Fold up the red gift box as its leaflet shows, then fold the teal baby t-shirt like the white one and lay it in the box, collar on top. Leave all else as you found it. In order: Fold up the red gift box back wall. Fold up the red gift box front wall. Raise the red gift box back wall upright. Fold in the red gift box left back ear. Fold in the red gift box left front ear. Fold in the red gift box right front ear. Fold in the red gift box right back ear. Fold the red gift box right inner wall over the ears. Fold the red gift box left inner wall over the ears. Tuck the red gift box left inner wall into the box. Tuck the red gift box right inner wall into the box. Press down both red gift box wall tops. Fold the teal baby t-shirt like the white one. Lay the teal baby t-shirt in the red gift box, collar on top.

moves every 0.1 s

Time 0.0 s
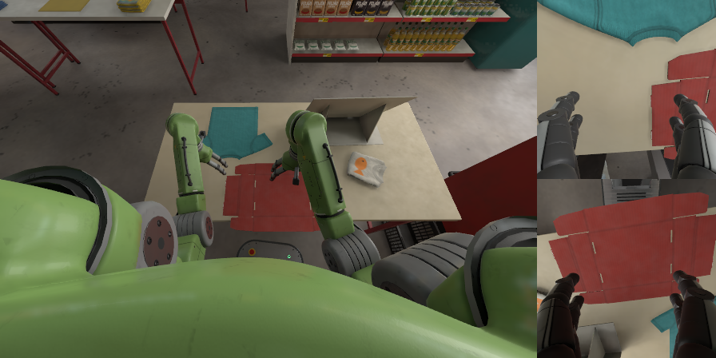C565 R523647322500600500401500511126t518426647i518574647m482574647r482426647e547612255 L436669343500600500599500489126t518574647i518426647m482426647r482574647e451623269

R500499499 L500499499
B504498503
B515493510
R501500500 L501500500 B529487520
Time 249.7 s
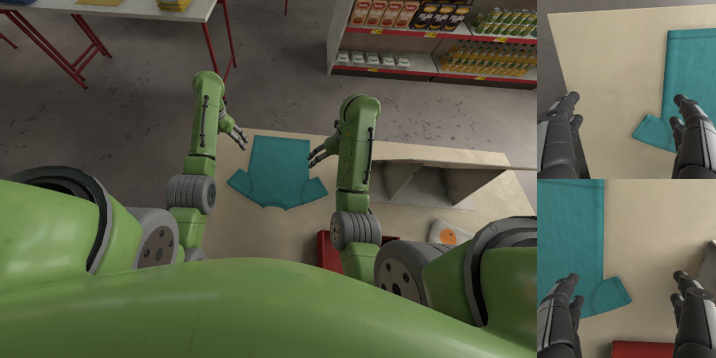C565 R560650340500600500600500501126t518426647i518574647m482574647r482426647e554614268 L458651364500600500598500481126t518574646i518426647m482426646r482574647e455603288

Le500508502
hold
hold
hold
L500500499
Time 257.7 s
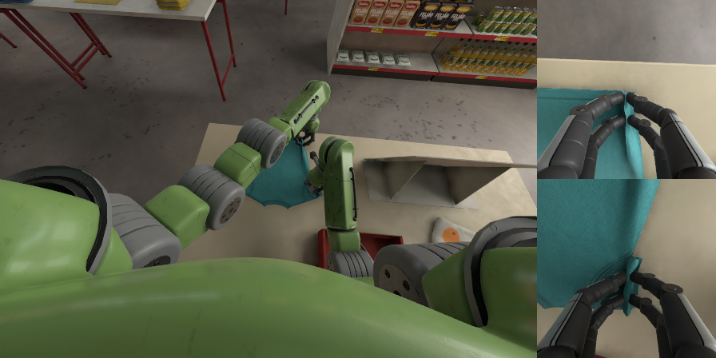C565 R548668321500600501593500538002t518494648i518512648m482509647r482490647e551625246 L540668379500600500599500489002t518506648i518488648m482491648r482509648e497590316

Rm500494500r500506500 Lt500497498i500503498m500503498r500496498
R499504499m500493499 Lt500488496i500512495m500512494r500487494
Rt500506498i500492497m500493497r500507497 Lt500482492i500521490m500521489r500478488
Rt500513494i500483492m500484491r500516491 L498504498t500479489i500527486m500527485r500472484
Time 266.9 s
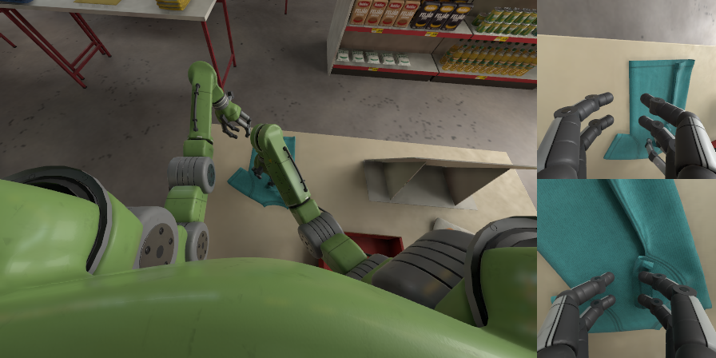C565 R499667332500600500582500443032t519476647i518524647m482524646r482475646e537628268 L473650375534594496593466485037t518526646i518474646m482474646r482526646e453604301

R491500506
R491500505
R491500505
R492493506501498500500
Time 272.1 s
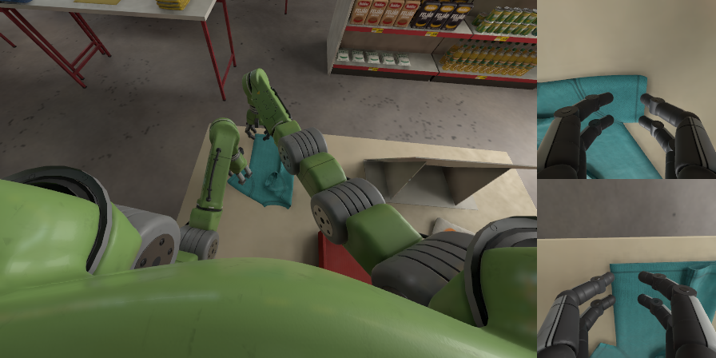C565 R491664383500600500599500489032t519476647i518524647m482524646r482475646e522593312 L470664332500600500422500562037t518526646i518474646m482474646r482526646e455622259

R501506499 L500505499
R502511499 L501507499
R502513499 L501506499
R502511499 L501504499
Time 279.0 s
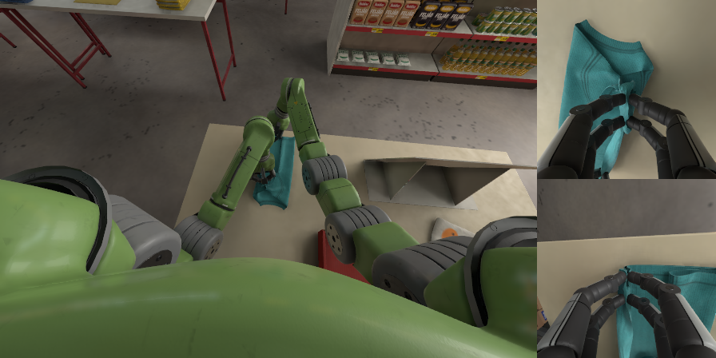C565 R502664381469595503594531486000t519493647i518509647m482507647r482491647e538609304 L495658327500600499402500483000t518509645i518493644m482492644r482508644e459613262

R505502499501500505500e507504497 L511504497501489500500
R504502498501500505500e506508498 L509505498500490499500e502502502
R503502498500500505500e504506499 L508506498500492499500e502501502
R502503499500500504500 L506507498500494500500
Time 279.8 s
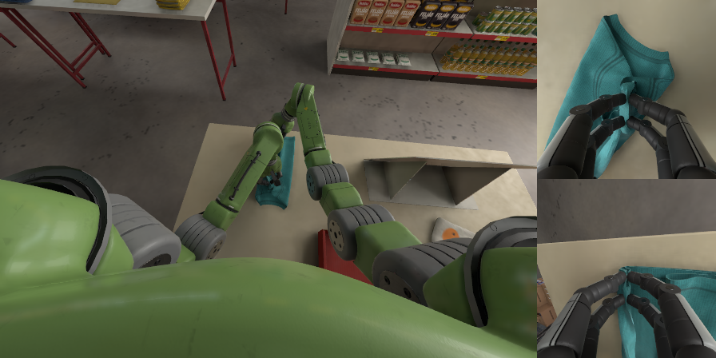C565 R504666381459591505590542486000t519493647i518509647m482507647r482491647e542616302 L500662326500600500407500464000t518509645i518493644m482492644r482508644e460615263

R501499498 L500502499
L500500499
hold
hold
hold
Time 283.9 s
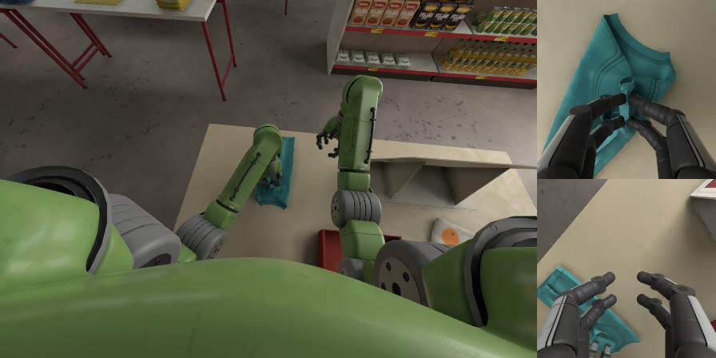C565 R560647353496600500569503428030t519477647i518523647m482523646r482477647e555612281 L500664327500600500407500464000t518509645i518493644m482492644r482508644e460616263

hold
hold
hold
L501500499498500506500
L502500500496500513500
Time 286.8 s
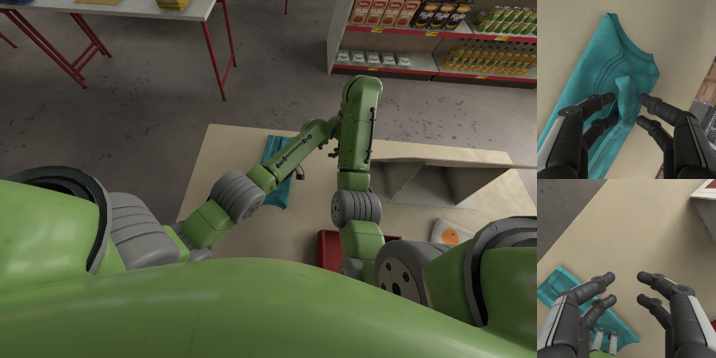C565 R560647353496600500569503428030t519477647i518523647m482523646r482477647e555612281 L505662328453586482420449469031t519523646i518477647m482477647r482523647e482599284

L504500501505500488500
L505500502505500488500
L506501502505500488500
L507501502504500488500
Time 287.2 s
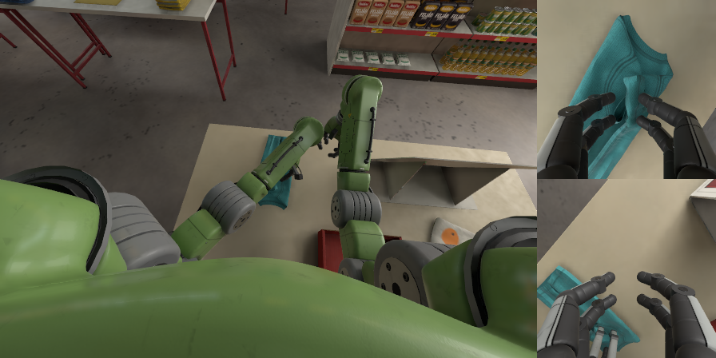C565 R560647353496600500569503428030t519477647i518523647m482523646r482477647e555612281 L508663330468594488412466466031t519523646i518477647m482477647r482523647e477604280

L508501502504500488500
L509501503505500488500
L511501504505500488500
L513500504505500488500
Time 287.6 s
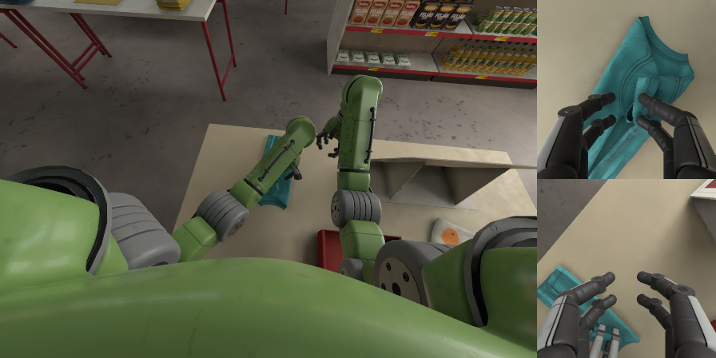C565 R560647353496600500569503428030t519477647i518523647m482523646r482477647e555612281 L513664331484599494408483464031t519523646i518477647m482477647r482523647e473609276

L512498504504501488500
L504487503503507491500
L494475501502514494500e492500496
L486471500501518496500e491498496
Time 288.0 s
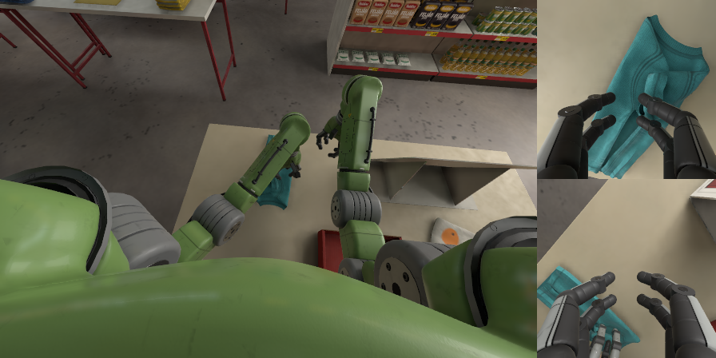C565 R560647353496600500569503428030t519477647i518523647m482523646r482477647e555612281 L515659333497600499404497473031t519523646i518477647m482477647r482523647e470610274

L480475499500518497500
L474480499500518498500
L467485498500518500500
Re500495500 L460488496500519501500e485505490
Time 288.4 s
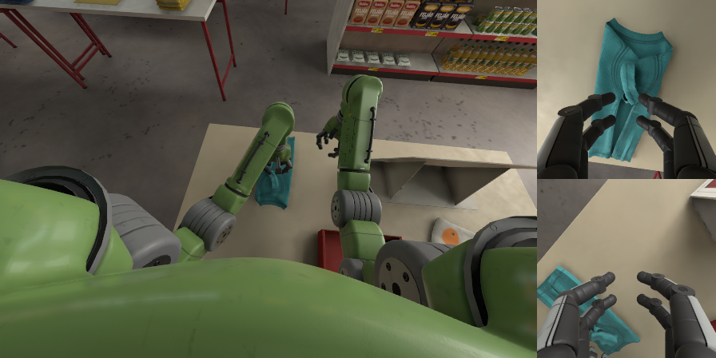C565 R560646353496600500569503428030t519477647i518523647m482523646r482477647e555612281 L505650333500600500400500499031t519523646i518477647m482477647r482523647e465609271

L455489495500519501500e484507488
L453491495500518500500e485505487
L454494496499518501500
L459497499499518501500
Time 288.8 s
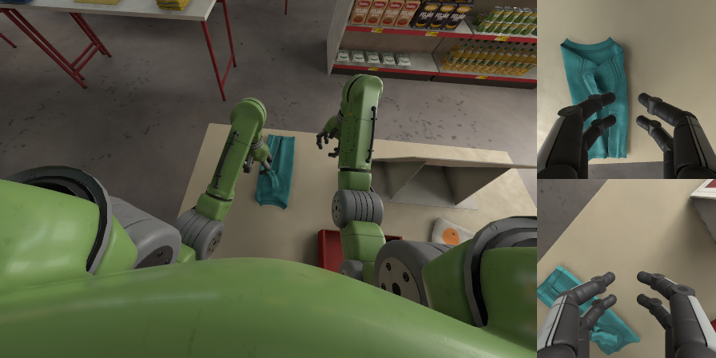C565 R560646353496600500569503428030t519477647i518523647m482523646r482477647e555610281 L487646331501600500403501525031t519523646i518477647m482477647r482523647e459611265

L463499501500518501500
L466500502500518501500
L468500502500519501500
L470500502500519501500
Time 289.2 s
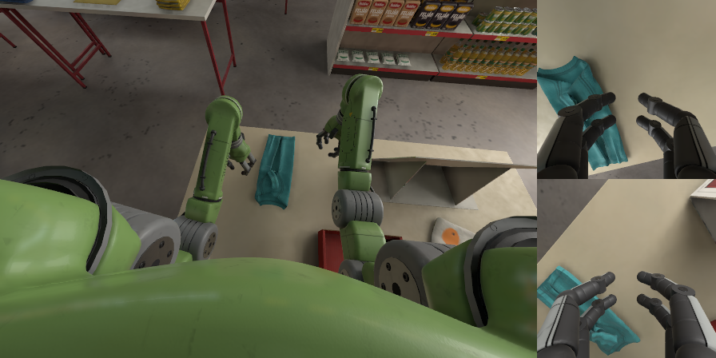C565 R560646353496600500569503428030t519477647i518523647m482523646r482477647e555610281 L473646332500600500413500549031t519523646i518477647m482477647r482523647e456611262

L472499502500518501500
L474499502500518501500
L477500503500517501500
L485500502500512500500
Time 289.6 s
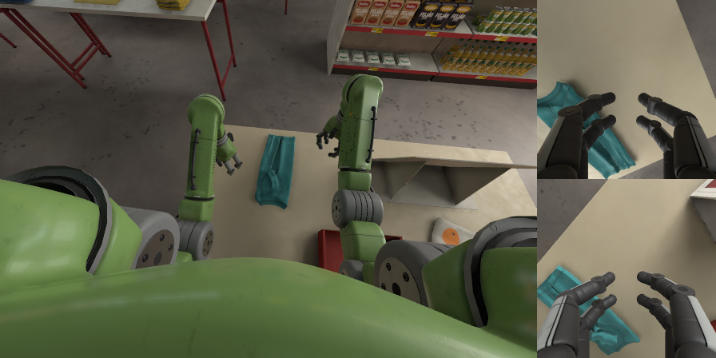C565 R560646353496600500569503428030t519477647i518523647m482523646r482477647e555610281 L462646334500600500428500569031t519523646i518477647m482477647r482523647e455611262

hold
hold
hold
L514500510500506501500t500505500i500495500m500494500r500506500
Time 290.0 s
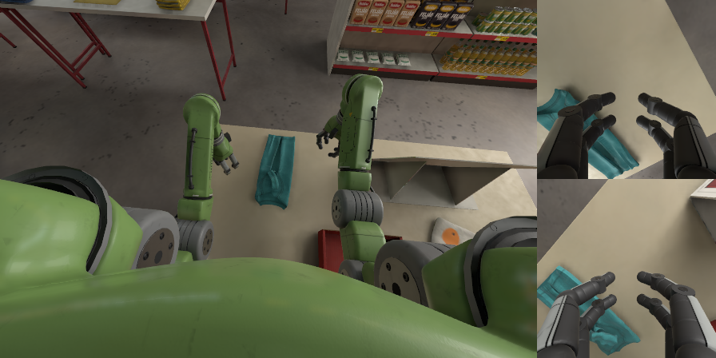C565 R560646353496600500569503428030t519477647i518523647m482523646r482477647e555610281 L461646334500600500431500573031t519523646i518477647m482477647r482523647e454611262

L528500521500512500500t500507500i500493500m500493500r500507500
L536500528500516500500
L536501527501516500500
L536502527501516500500e514499531
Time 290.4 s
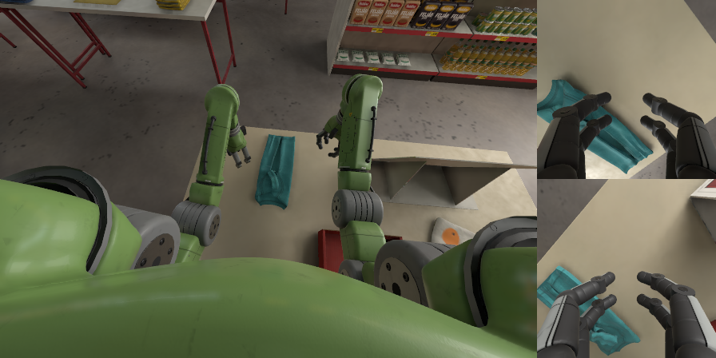C565 R560646353497600500569503428030t519477647i518523647m482523646r482477647e555610281 L473646344499600499447500585044t519530646i518470647m482470647r482530647e458611274

L536503526501516499500e515496530
L535503526501517499500e516494530
L535504526501517499500e517494529
L534505527501517500500e518493528
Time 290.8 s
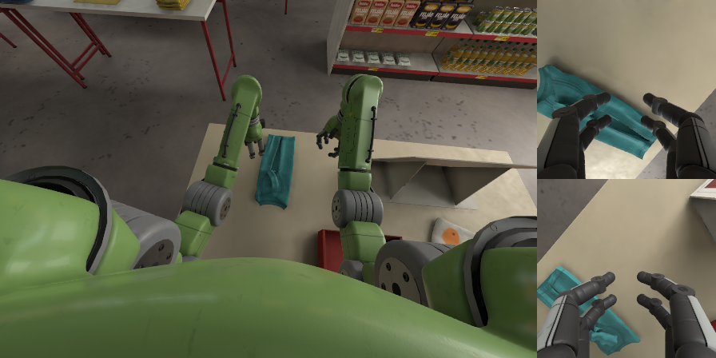C565 R560646353497600500569503428030t519477647i518523647m482523646r482477647e555610280 L488648355499600499468501595045t519530646i518470647m482470647r482530647e464608286

L534506527501517499500
L533507526501517499500
L533508525501517499500
L532510525502517499500
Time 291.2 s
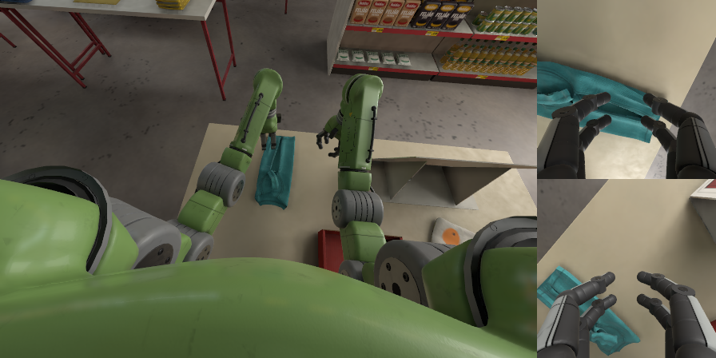C565 R560646353497600500569503428030t519477647i518523647m482523646r482477647e555610280 L501651366499600499491501600045t519530646i518470647m482470647r482530647e472606297

L531513525502517499500
L529519523501516499500
L525523520501514499500
L515517512
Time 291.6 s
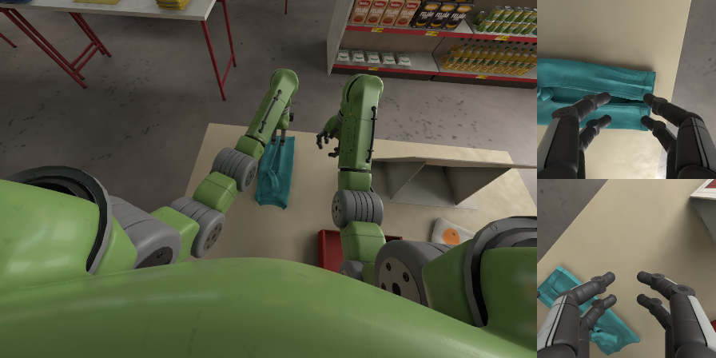C565 R560646353497600500569503428030t519477647i518523647m482523646r482477647e555610280 L513659375499600498513502599045t519530646i518470647m482470647r482530647e480606307

L506506504502503500500
L500500499
hold
hold
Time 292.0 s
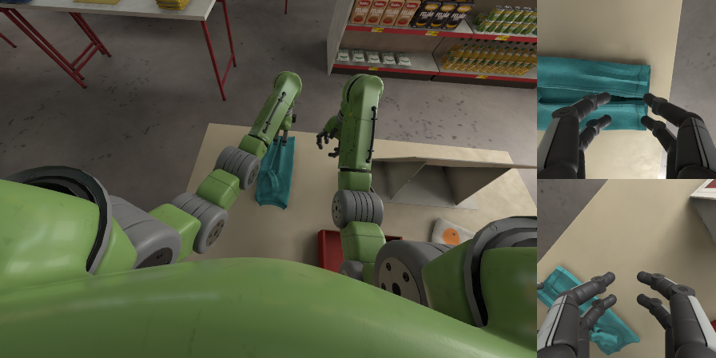C565 R560646353496600500569503428030t519477647i518523647m482523646r482477647e555610280 L514660377499600500516500599045t519530646i518470647m482470647r482530647e481606308

hold
L499500500
L498500500
L498500500
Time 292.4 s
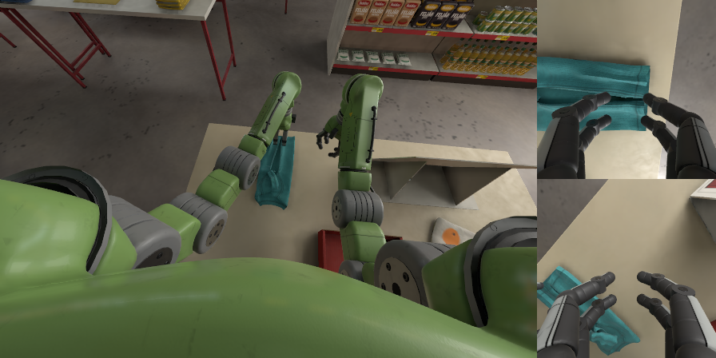C565 R560646353496600500569503428030t519477647i518523647m482523646r482477647e555610280 L514661377499600500516500599045t519530646i518470647m482470647r482530647e480606307

hold
hold
hold
L500503499
L500508498
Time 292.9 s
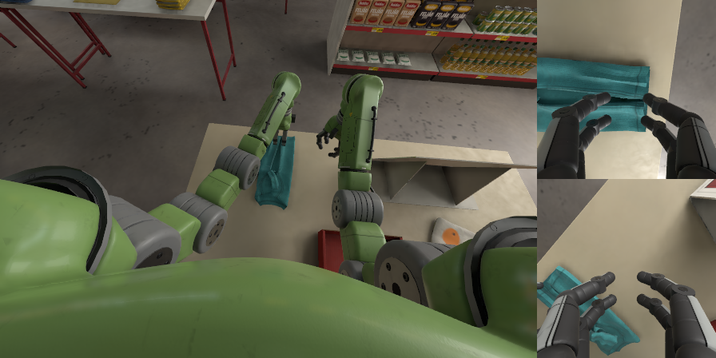C565 R560646353496600500569503428030t519477647i518523647m482523646r482477647e555610280 L514661377499600500516500599045t519530646i518470647m482470647r482530647e480606308

L499513497
L499515497
L499513498
L499509498
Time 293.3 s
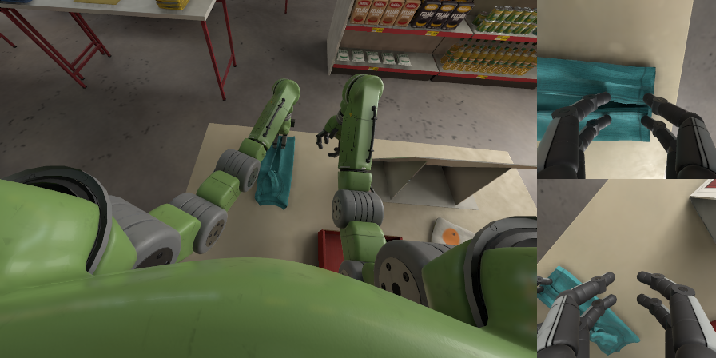C565 R560646353496600500569503428030t519477647i518523647m482523646r482477647e555610280 L514667376499600500516500599045t519530646i518470647m482470647r482530647e480609307

L499507498
hold
hold
L499502499
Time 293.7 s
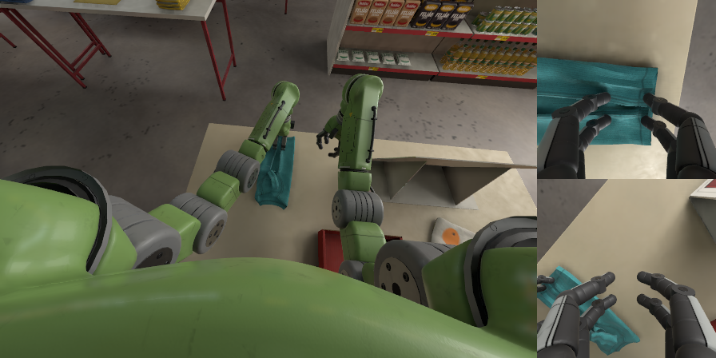C565 R560646353496600500569503428030t519477647i518523647m482523646r482477647e555610280 L514668377500600500516500599044t519530646i518470647m482470647r482530647e480610307

hold
hold
L499502498t500499500
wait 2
Lt499500500
Lt500495500i500505500m500505500r500495500
L499503497
L499503496i500505500m500505500r500495500
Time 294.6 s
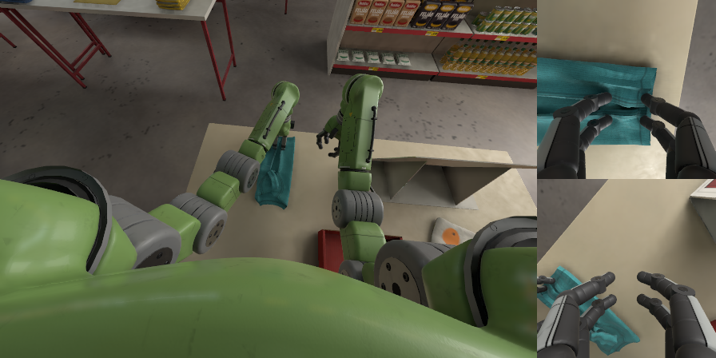C565 R560646353496600500569503428030t519477647i518523647m482523646r482477647e555610280 L514668376500600500516500599038t518526646i518473647m482472647r482527646e480610307

L499503495t500495500i500505500m500505500r500495500
L499503495i500505500m500505500r500495500
L498503495t500495500i500505500m500505500r500495500
L498504495t500495500i500505500m500505500r500496500
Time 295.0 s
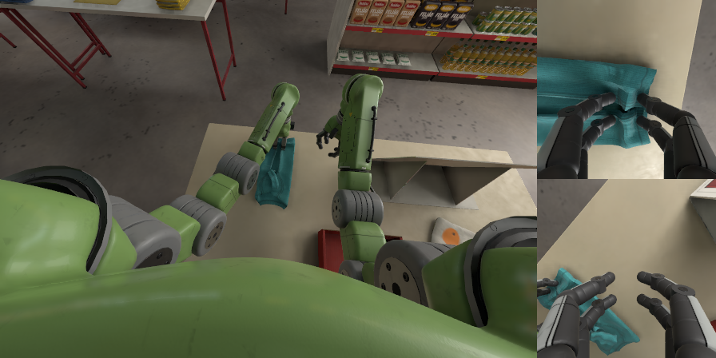C565 R560646353496600500569503428030t519477647i518523647m482523646r482477647e555610281 L514669375500600501516500599028t519521646i518478646m482477646r482522646e480611306

L498504495i500505500m500505500r500496500
L499503495t500495500i500505500m500504500r500496500
L499503495t500496500i500504500m500504500r500496500
L498504495t500495500i500504500m500504500r500496500
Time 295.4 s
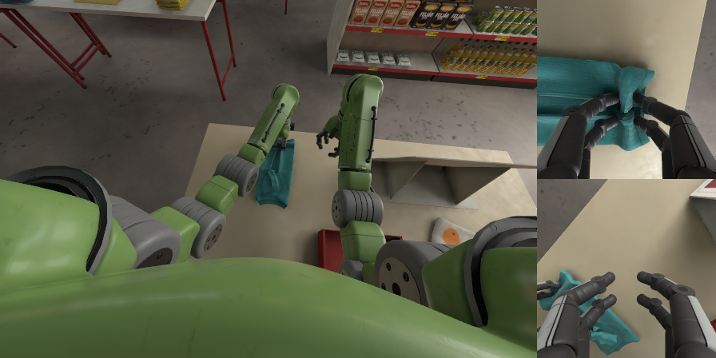C565 R560646353496600500569503428030t519477647i518523647m482523646r482477647e555610281 L514669374500600501516499599017t519516646i518483646m482482646r482518646e479611305

L498504495t500495500i500504500m500504500
L498503495t500495500i500504500m500504500r500496500
L499503495t500495500i500504500m500504500
L499504495t500495500i500504501m500504501r500497501
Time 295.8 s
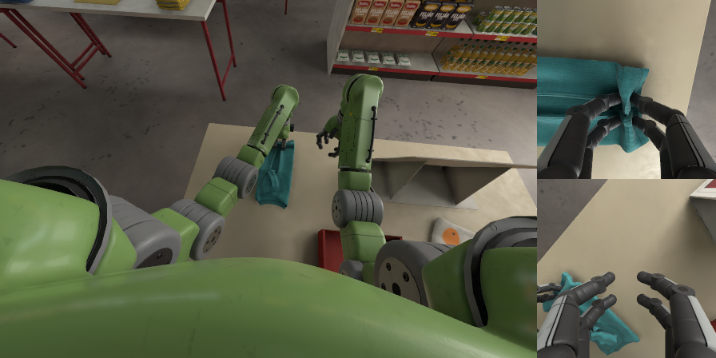C565 R560646353496600500569503428030t519477647i518523647m482523646r482477647e555610281 L513669373500600501516499599008t519511647i518487646m482486646r482515646e479612304

Lt500495500i500504501m500504501r500497501
L498504496499500500500t500494499i500505500m500504500r500496500
Lt500499499i500506500m500506500r500495500
Li500502499m500506500r500495500
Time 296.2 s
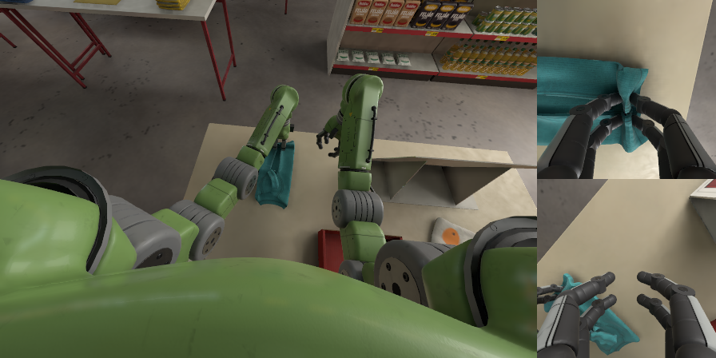C565 R560646353496600500569503428030t519477647i518523647m482523646r482477647e555610281 L513668372500600501516499599005t518510648i518488648m482489647r482513647e479612303

Lm500506500r500494500
Lt500497499i500504499m500503499r500498499
Lt500491496i500513495m500512494r500489495
Lt500484493i500522490m500521489r500480490
Lt500480490i500527485m500526485r500474486
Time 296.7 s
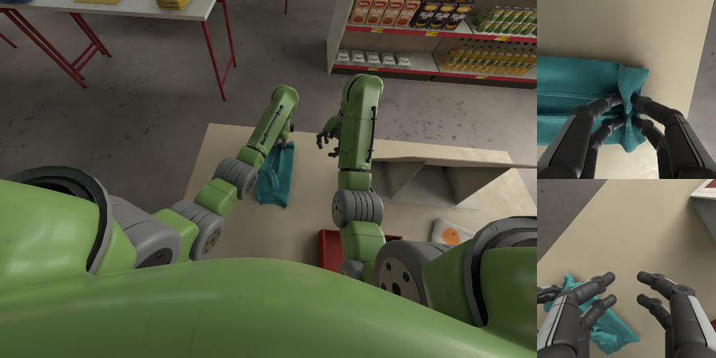C565 R560646353496600500569503428030t519477647i518523647m482523646r482477647e555610281 L513668372500600500516500599004t518510647i518490647m482492647r482512646e479612303

Li500526486r500475487
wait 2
L499497497502500500500
L499490496504500500500
L498485495505500499500
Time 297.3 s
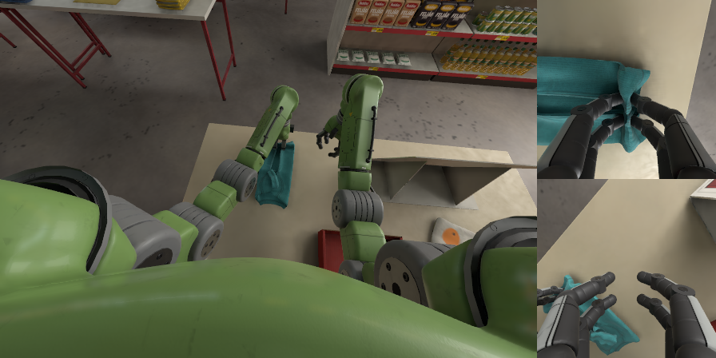C565 R560646353496600500569503428030t519477647i518523647m482523646r482477647e555610280 L513667371500600503516497599003t518510647i518490647m482492647r482512646e478613301

L498483494506500499500
L499483492506500499500
L499483491506500500500
L498483490506500500500
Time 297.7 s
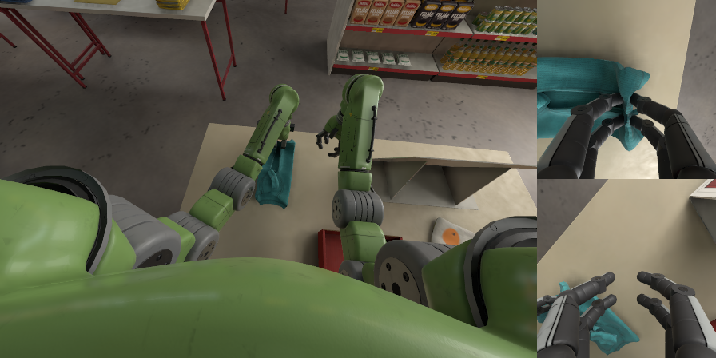C565 R560646353496600500569503428030t519477647i518523647m482523646r482477647e555610280 L513660369501599512516488598003t518510647i518490646m482492646r482512646e476615295

L497483488507500499500
L497483486507500499500
L497484483507500499500
L497485481507500499500
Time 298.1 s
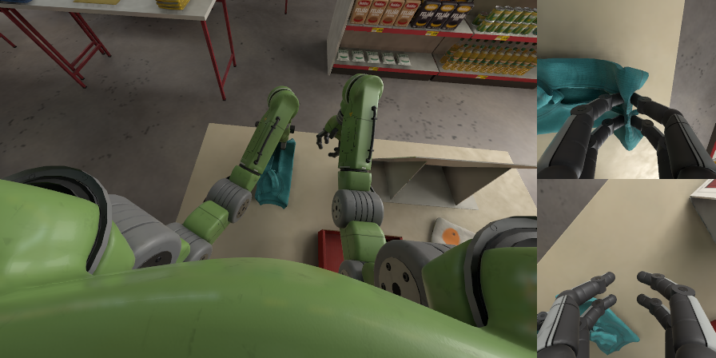C565 R560646353496600500569503428030t519477647i518523647m482523646r482477647e555610280 L512653364502598522516478596003t518510647i518491646m482492646r482512646e474618287

L496486480507500499500
L496486478507500500500
L496487477507500500500
L496489475507500499500
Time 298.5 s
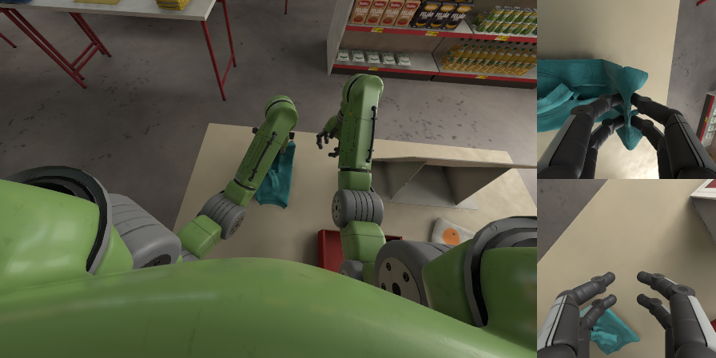C565 R560646353496600500569503428030t519477647i518523647m482523646r482477647e555610280 L511648356503595532516468593003t518510647i518491646m482492646r482512646e470621278

L495491474507500499500m500524487
L495493473508500499500
L495494473508500499500
L495496472507500499500
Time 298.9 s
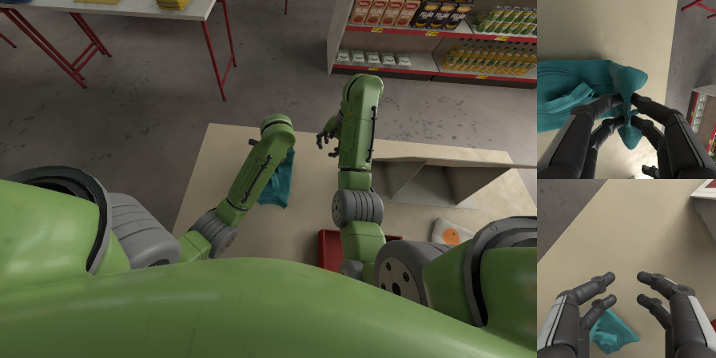C565 R560646353496600500569503428030t519477647i518523647m482523646r482477647e555610281 L509644346505590542515457589003t518510647i518491646m482493646r482512647e464625266

L496498472507500500500
L496501473508500500500
L495503473508500499500
L495504474507500499500
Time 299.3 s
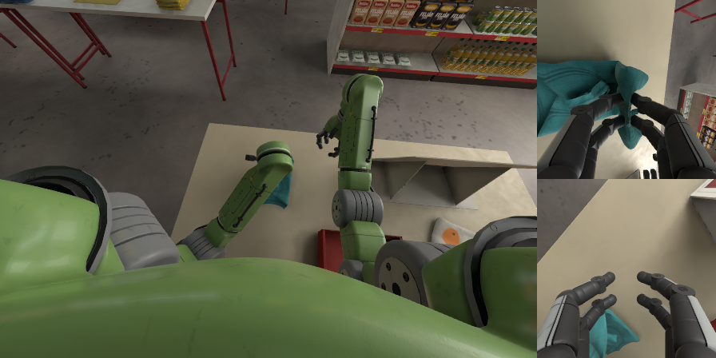C565 R560646353496600500569503428030t519477647i518523647m482523646r482477647e555610281 L507644335506585552515448584003t518510647i518491646m482493646r482512647e456629255

L496506476507500499500
L496508478508500499500
L496509479508500499500
L497510481507500499500
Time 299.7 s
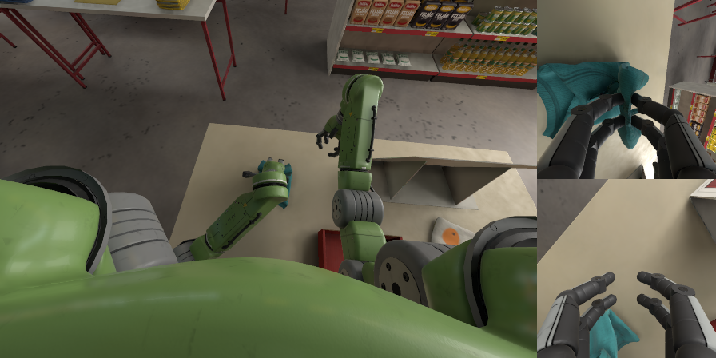C565 R560646353496600500569503428030t519477647i518523647m482523646r482477647e555610281 L506647326507579561514439578003t518510647i518492646m482493646r482513647e445631247

L497512482507500499500
L497513484507500499500
L498513486507500499500
L498513489507500499500
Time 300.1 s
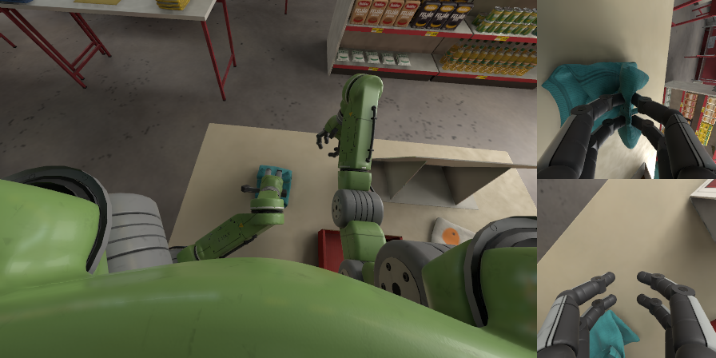C565 R560646353496600500569503428030t519477647i518523647m482523646r482477647e555610281 L505652320508572568513431571003t518510647i518492645m482493645r482513647e435631244

L498514491506500500500
L499515493506500500500i500524488
L499515494506500499500
L499514495506500499500
